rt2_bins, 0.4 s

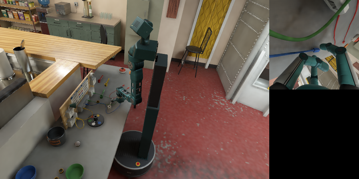R 227 -235 13, -3 -65 -76, -3 -76 65, 40, tips 0 30 107, 24 14 152, -24 14 152. Base. Camera -64 1150 1269, 9 -79 -61, -98 -18 8

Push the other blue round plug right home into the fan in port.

0 128 128 124 128 128 128 186 128 128 128 128 128 128 128 128 128 128 128 128
